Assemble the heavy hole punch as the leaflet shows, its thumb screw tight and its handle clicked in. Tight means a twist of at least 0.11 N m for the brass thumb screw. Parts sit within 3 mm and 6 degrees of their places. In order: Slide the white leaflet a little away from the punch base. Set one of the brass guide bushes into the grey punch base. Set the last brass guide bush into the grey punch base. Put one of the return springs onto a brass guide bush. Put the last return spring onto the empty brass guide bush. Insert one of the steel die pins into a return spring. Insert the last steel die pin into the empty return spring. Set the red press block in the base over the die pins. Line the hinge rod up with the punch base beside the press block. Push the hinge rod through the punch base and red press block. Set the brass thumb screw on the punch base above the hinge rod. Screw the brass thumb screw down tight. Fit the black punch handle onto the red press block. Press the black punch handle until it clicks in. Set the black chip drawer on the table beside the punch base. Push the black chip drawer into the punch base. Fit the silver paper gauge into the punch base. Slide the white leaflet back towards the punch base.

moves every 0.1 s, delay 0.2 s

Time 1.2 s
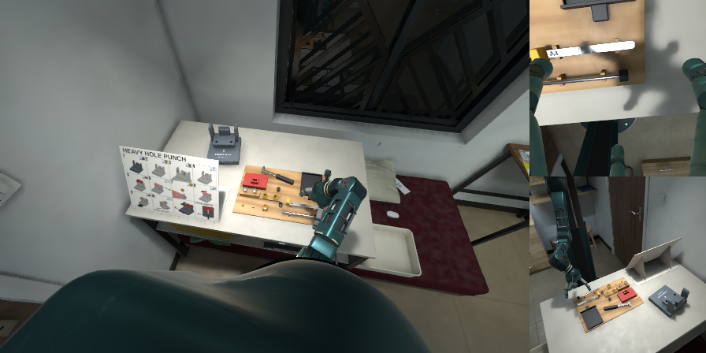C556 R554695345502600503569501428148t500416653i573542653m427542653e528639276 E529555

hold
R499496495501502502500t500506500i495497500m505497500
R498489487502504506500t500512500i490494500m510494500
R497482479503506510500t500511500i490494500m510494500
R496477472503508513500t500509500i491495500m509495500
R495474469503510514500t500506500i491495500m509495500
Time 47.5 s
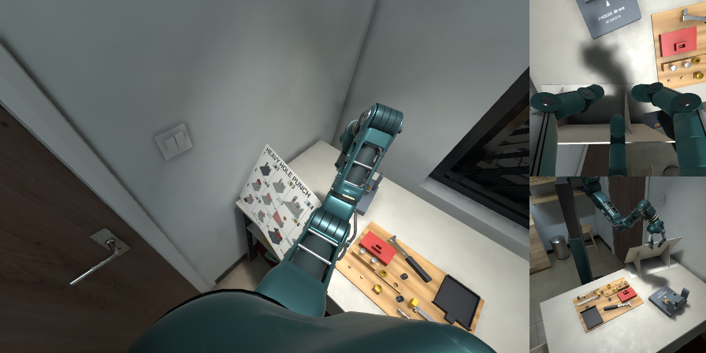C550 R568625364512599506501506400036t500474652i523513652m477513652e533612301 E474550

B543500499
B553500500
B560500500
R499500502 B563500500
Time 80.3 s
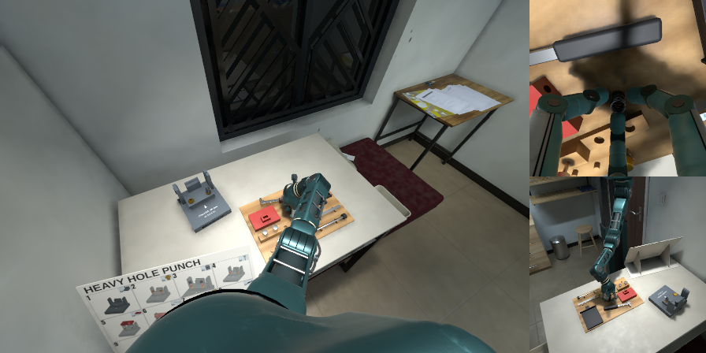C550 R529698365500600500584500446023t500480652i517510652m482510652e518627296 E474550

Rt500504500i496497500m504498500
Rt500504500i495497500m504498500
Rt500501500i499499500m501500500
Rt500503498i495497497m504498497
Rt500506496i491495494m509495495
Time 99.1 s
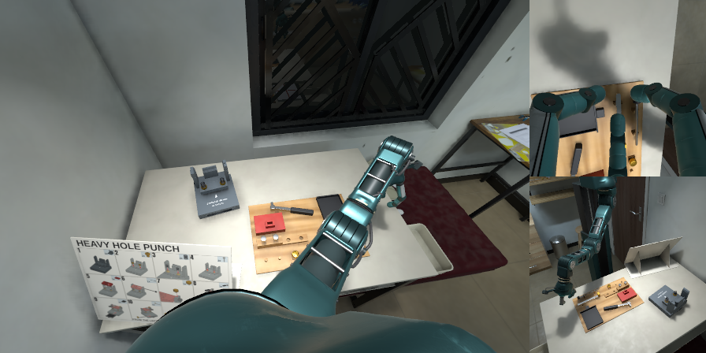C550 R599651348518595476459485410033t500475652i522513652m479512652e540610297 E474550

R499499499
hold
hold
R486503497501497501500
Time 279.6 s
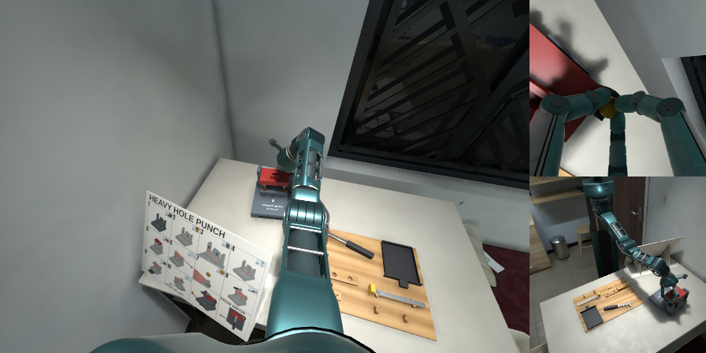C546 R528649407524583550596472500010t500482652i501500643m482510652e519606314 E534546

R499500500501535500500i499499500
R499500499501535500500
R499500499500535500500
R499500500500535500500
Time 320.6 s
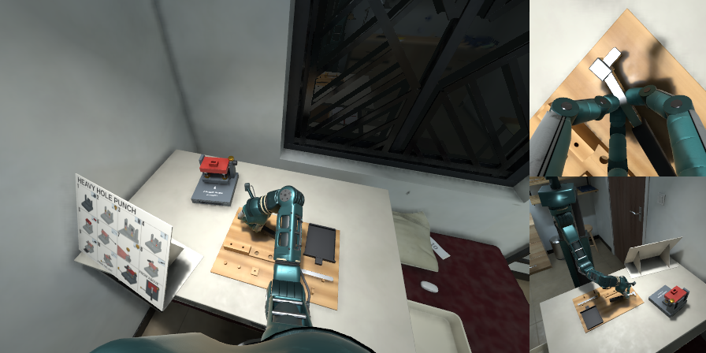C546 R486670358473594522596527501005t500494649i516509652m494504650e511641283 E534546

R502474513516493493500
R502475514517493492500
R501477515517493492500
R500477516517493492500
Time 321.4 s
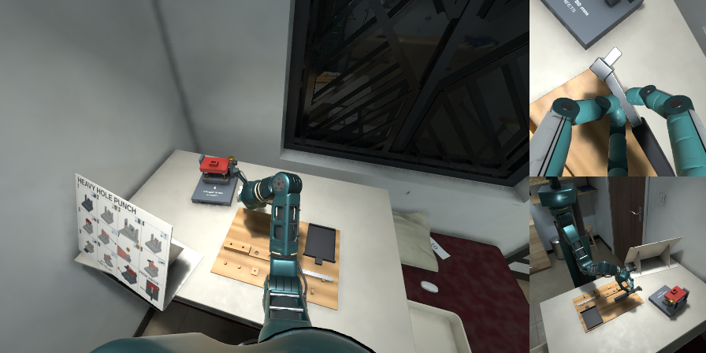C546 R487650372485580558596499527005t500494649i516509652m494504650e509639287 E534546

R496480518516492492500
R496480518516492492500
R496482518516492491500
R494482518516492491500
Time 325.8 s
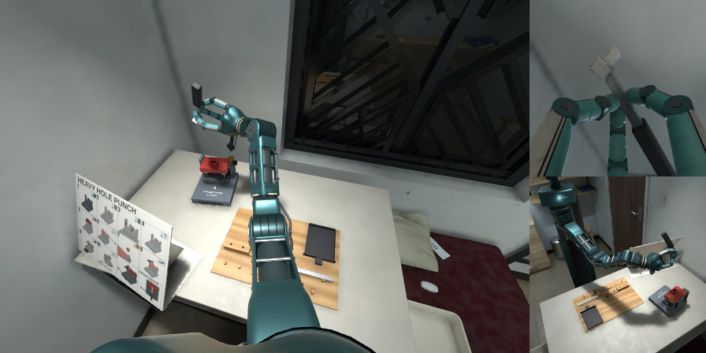C546 R449584406410484540479436426005t500494649i516509652m494504650e501613312 E534546

R501505500e501505501
R501511500e500511501
R500517500e500517501
R500521500e500520500
R500526499e500523499
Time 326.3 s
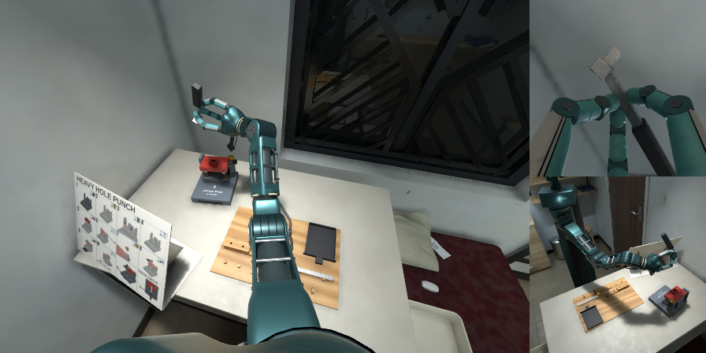C546 R449585406410484540479435427005t500494649i516509652m494504650e501614312 E534546

R500524499e500522499
R500521500e500520500
R500517500e500518501
R500519500e500519501
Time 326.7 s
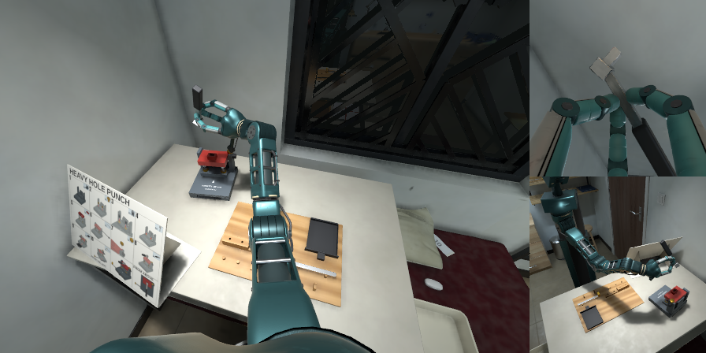C546 R449587406410484540479435427005t500494649i516509652m494504650e501615311 E534546

R500518499e500519501
R500518499e500519501
R500519500e500519501
R500519500e500519501
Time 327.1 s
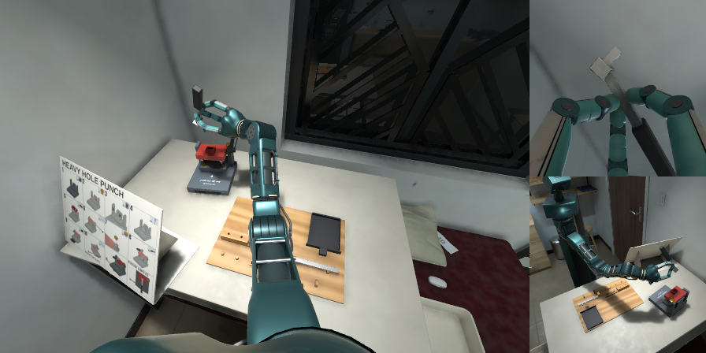C546 R449586406410484540479435427005t500494649i516509652m494504650e501615311 E534546

R500519500e500519501
R500519499e500520501
R500519499e500520501
R501520500e500520501
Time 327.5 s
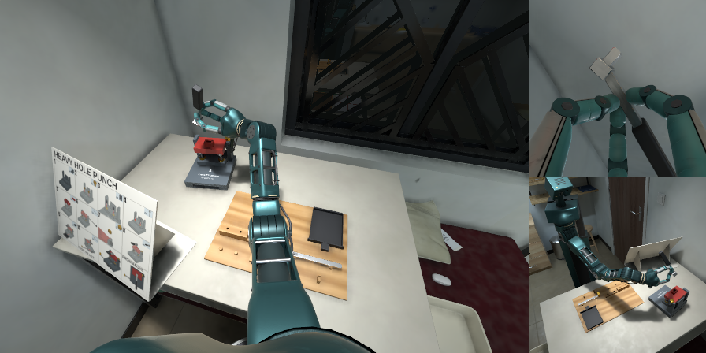C546 R449586406410484540479435427005t500494649i516509652m494504650e501615311 E534546

R501520500e500520501
R500521500e500520501
R500519500e500519501
R500515499e500517502
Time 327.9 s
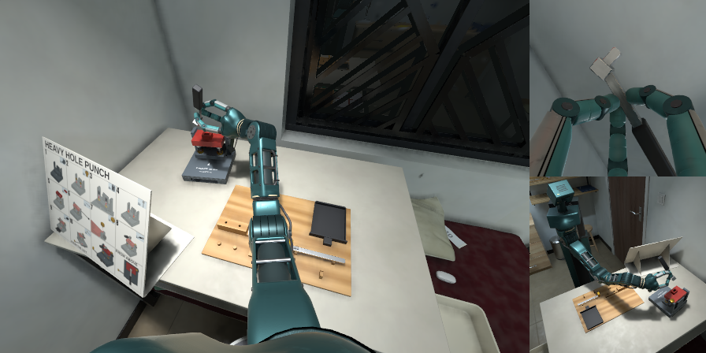C546 R449586406410484540479435427005t500494649i516509652m494504650e501615311 E534546

R500509499e500513502
Re500506502
hold
hold
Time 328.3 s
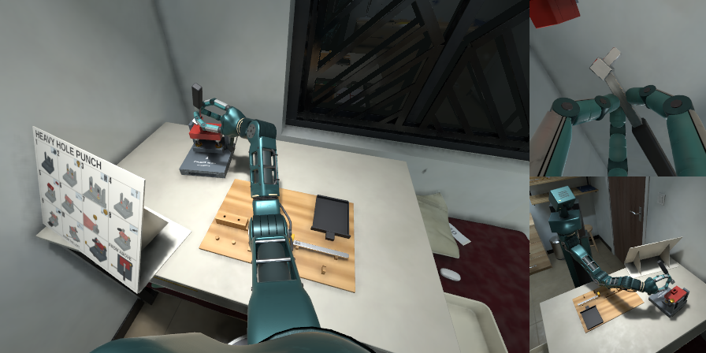C546 R449585406410484540479435427005t500494649i516509652m494504650e501613312 E534546

hold
hold
R500501501503499497500
R499502501506499493500
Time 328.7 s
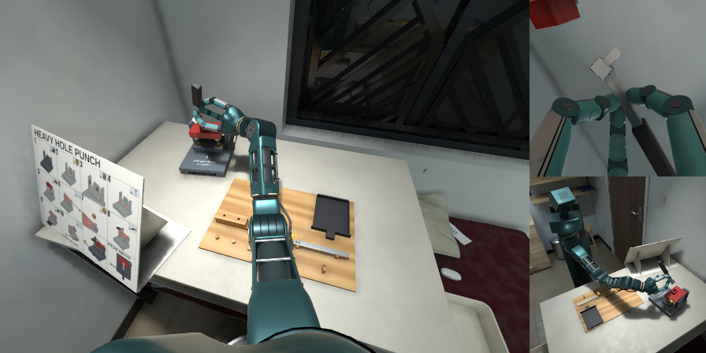C546 R449584406410484540479435427005t500494649i516509652m494504650e501613312 E534546

R498502502509499490500
R497503502511498488500
R498503503511498487500
R498503503511499487500
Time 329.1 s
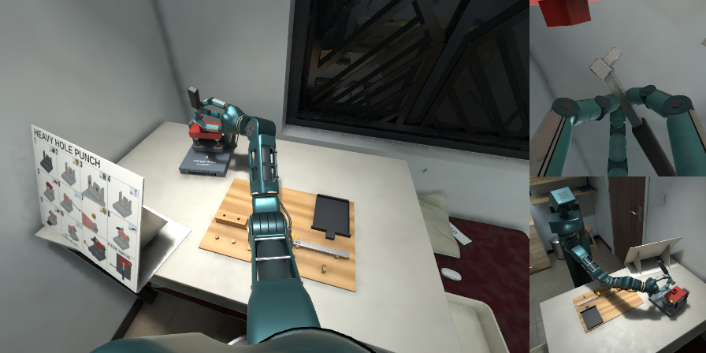C546 R448586407407492536473448419005t500494649i516509652m494504650e501611313 E534546

R497503502511499488500
R497503502512498488500
R497502502512498487500
R497502502511499487500
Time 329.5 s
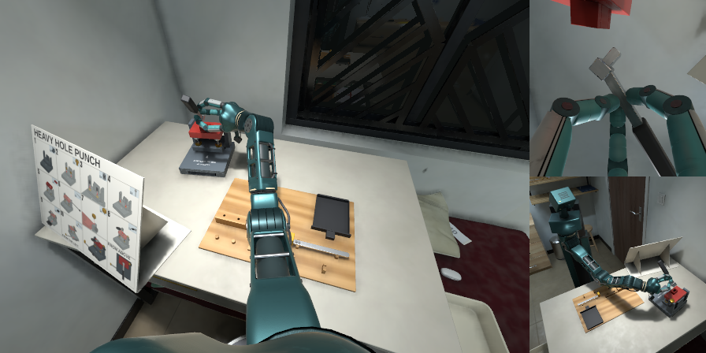C546 R447588408406504534467468411005t500494649i516509652m494504650e500609314 E534546

R497503502511499488500
R497503502512498488500
R497503502511498488500
R498503502510498489500
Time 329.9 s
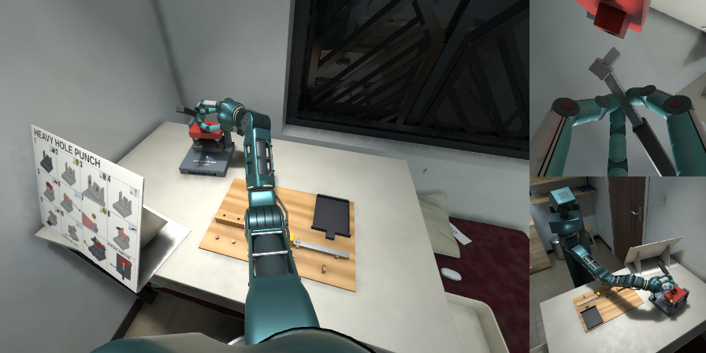C546 R446589409407516533465490407005t500494649i516509652m494504650e499608314 E534546

R498502501509499491500
R499501501507499493500
hold
R500500500501500499500
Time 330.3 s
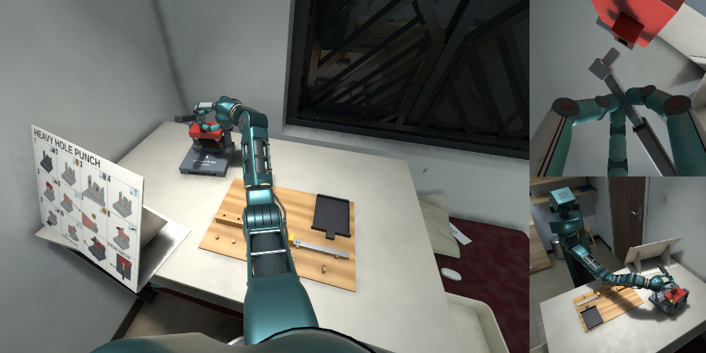C546 R445591410409525534467508406005t500494649i516509652m494504650e498607315 E534546

hold
hold
R500500500498499498500
R501500499496499496500
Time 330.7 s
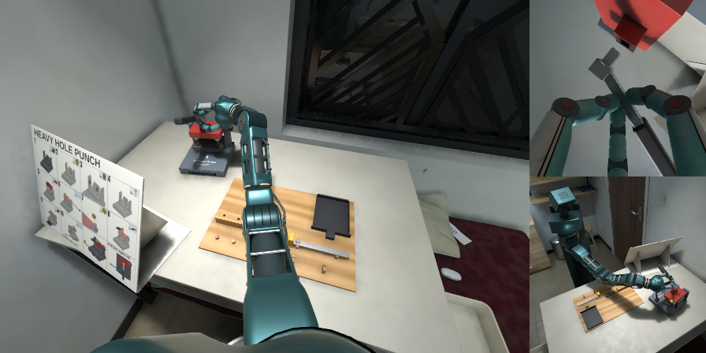C546 R445591410409525534467509406005t500494649i516509652m494504650e498607315 E534546

R501500499495498495500
R501500500496498495500
R501500500498499497500
hold
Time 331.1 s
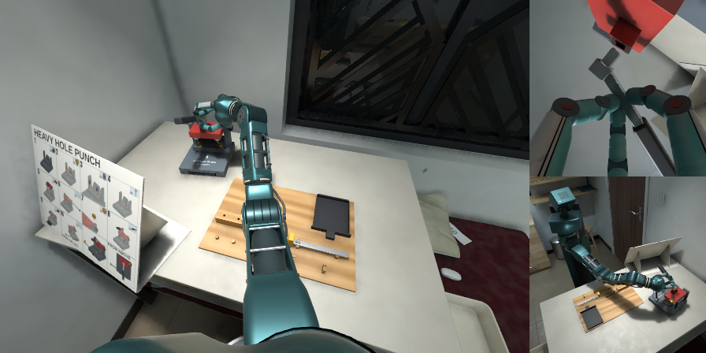C546 R445591410410533530470506405005t500494649i516509652m494503650e498603317 E534546

hold
hold
R500500500499500500500
R500501500
R500502500
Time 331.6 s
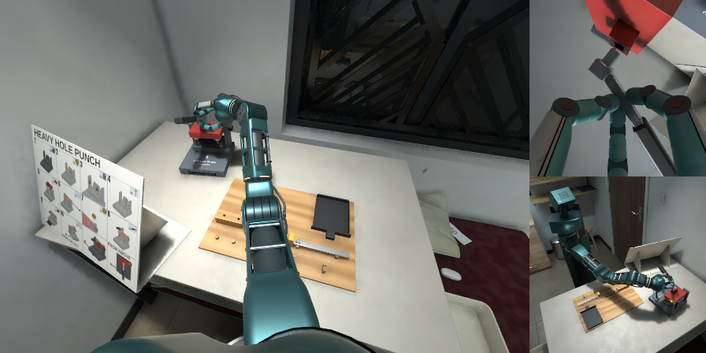C546 R445592410411534530470505405005t500494649i516509652m494503650e498603317 E534546

R500502500
R498501501
R497501501
R497500501
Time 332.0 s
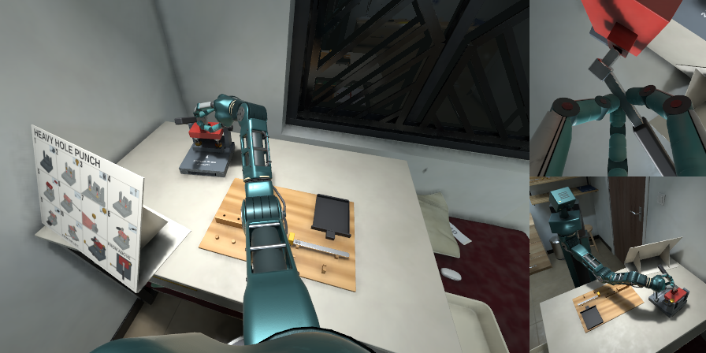C546 R445593410411534529470505405005t500494649i516509652m494503650e498603317 E534546

R499500502500500501500
R501502500503500503500
R502505498506500504500
R502508497507501505500
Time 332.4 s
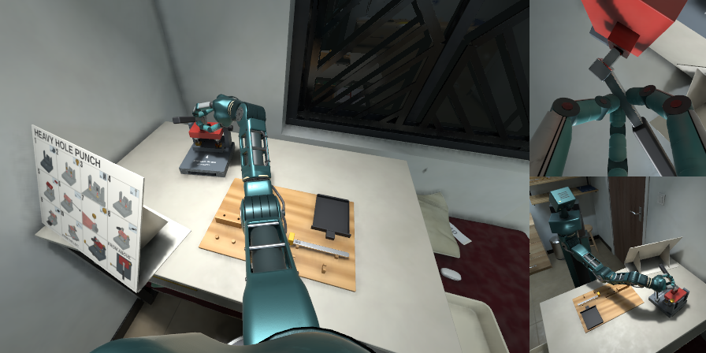C546 R444593410410532530470506405005t500494649i516509652m494503650e497603317 E534546

R503508497507501505500
R503509497507500504500
R503508498507500504500
hold
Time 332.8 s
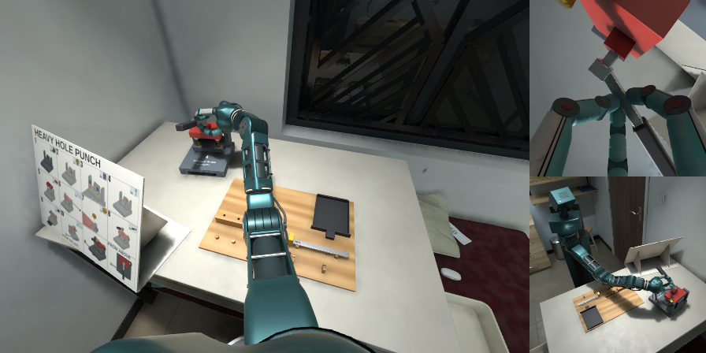C546 R445595409409523533469514406005t500494649i516509652m494503650e499611313 E534546

R501502500
R500500500
hold
R500500500500500501500
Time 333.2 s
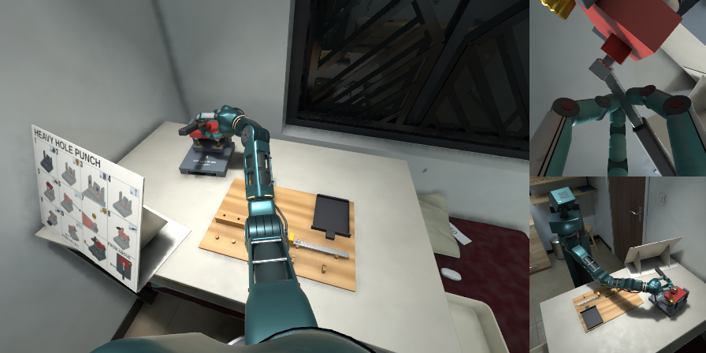C546 R446597408408520534469517406005t500494649i516509652m494503650e499614311 E534546

R501502500502500502500
R501505499503500502500
R501506499
R501504499
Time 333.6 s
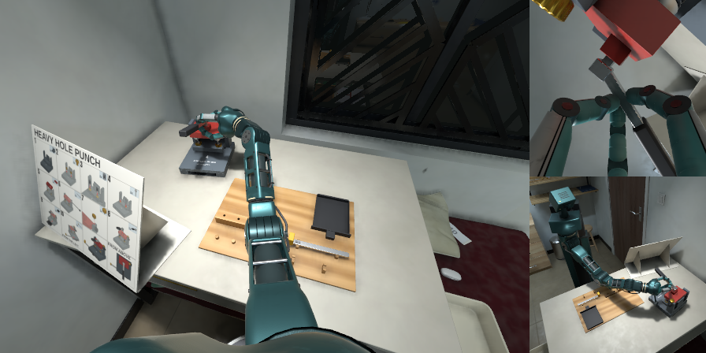C546 R446598408408517535468518407005t500494649i516509652m494503650e499615310 E534546

R500502500
R500500500
hold
hold
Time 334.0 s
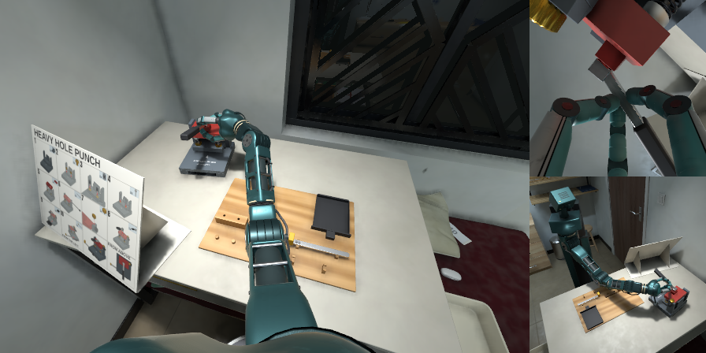C546 R446599408408517535468519407005t500494649i516509652m494503650e499616310 E534546

Rt500515490i471483480
Rt500510493i475486484m518490486
Rt500496499i490494493m502499496
R498500502t500483502i506503499m484509501
R496502505t500481503i510506500m479512503
R495502506t500475504i512507501m478513504
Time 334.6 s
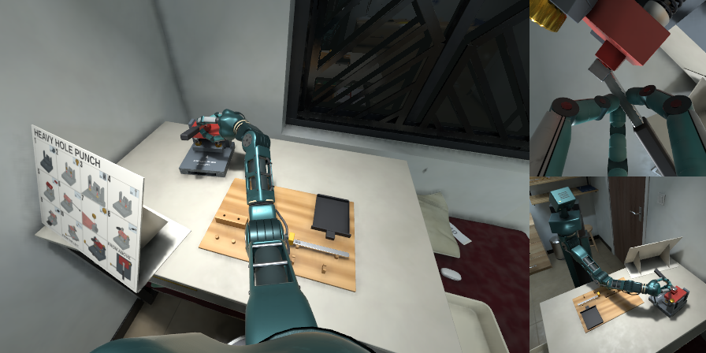C546 R446599408408517535468519407007t500492648i517510652m493504649e499616310 E534546

R496504505t500487502i510506501m488507502
R498505503t500495501i503502501m496502501
R499507501
R500508500i498499500
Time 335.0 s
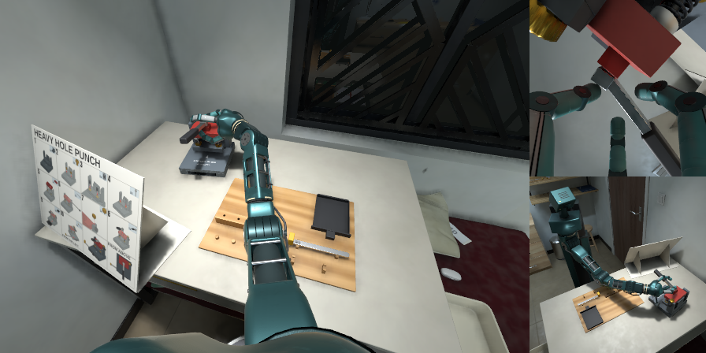C546 R444600410408517535468518407049t500467652i529517652m472516652e498614311 E534546

R500509500
R500511500
R500513500
R499514501
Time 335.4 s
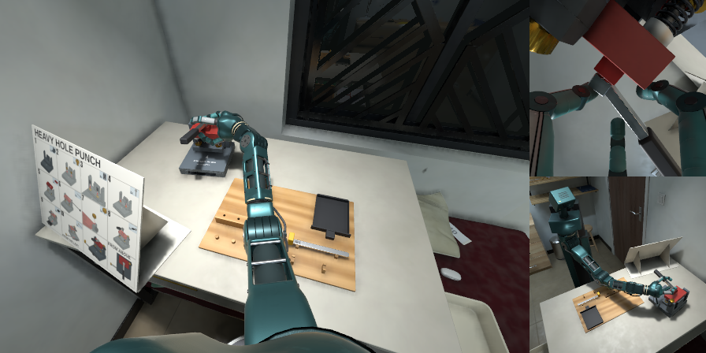C546 R444601410408516535468519407048t500467653i528516653m473516653e498615311 E534546

Rt500503499
hold
Rt500504499
hold
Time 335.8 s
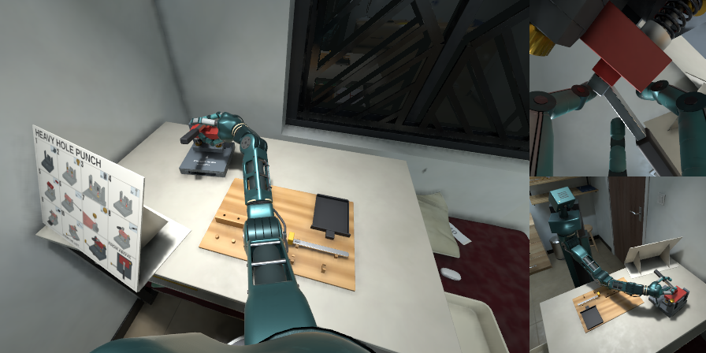C546 R444602411408515535468521408048t500467653i528516653m473516653e498615311 E534546

Rt500504499
R500512501t500505499
R500507501
R500502501
R500497501t500505499
R499494500
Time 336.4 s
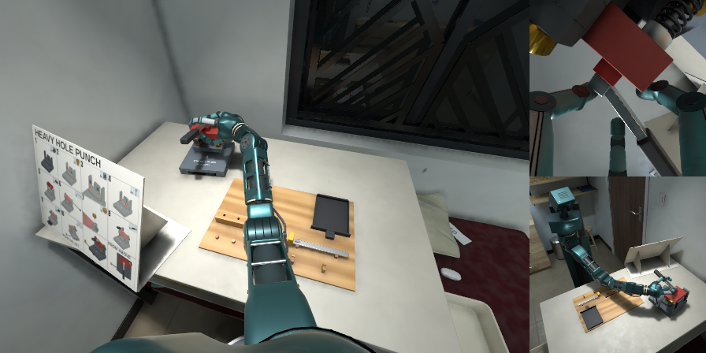C546 R444601410408516535468520407047t500468653i528516653m473516653e498614311 E534546

R499494499
Rt500499500
R501499500t500497501
hold
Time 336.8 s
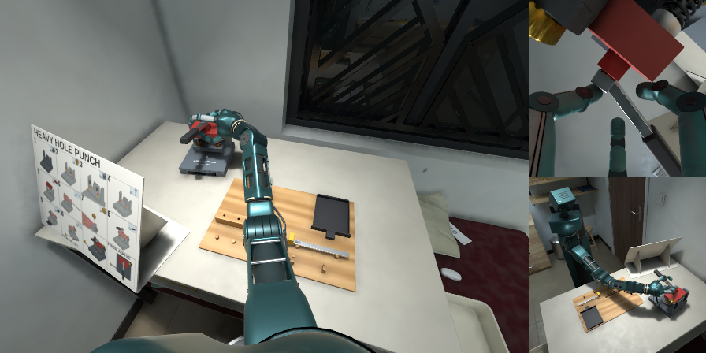C546 R444599410408517535468519407045t500472652i528516653m473516653e498614311 E534546

hold
R501501503t500499500
R501502505
R501503504
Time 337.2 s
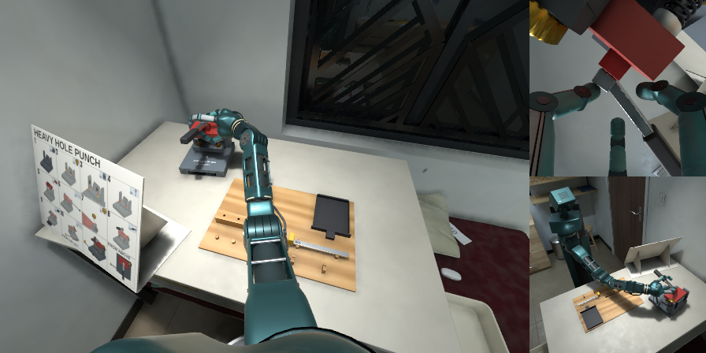C546 R444600411408517535468518407047t500469653i528516653m473516653e498613311 E534546

R501505501
R501506500
R500507500
R500507500
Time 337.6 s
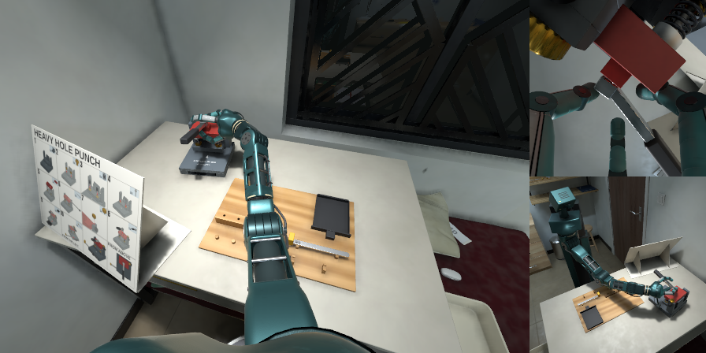C546 R444601412408517535468519407047t500468653i528516653m473516653e499613312 E534546

R500507500
hold
hold
R500509500t500502500
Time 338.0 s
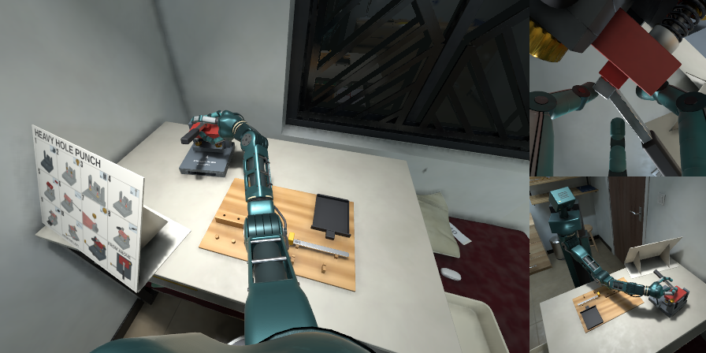C546 R444601412408516535468519407048t500468653i528516653m473516653e499613312 E534546

R500510500
R499512500t500502499
R499513501t500503499
R499513501t500504499
hold
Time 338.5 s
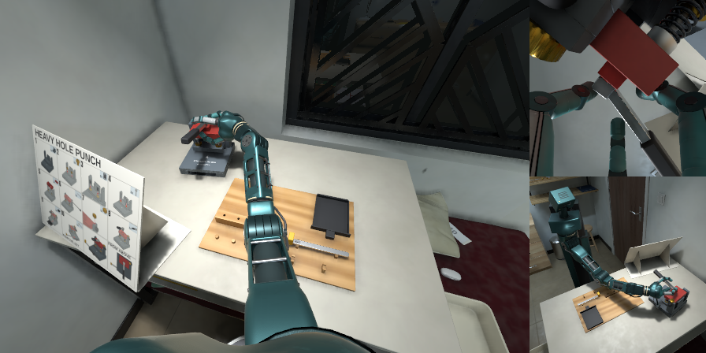C546 R444602412408516535468520408048t500467653i528516653m473516653e498614312 E534546

Rt500505499
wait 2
R499513500t500506499
R499515500t500506498
R499516500
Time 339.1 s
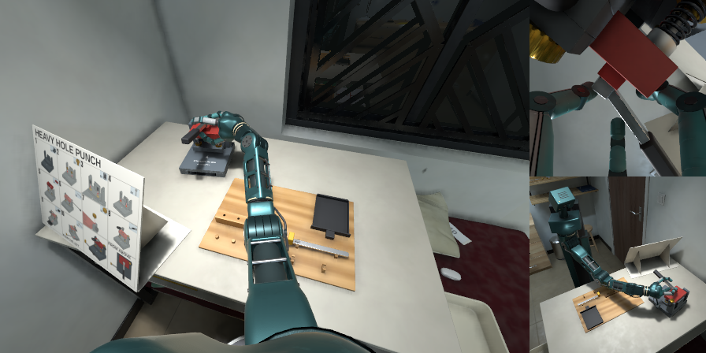C546 R444602412408515536468521408048t500467653i528516653m473516653e498614312 E534546

R499517500t500507498
R499518500
R499518500t500508498
R499518500t500509498
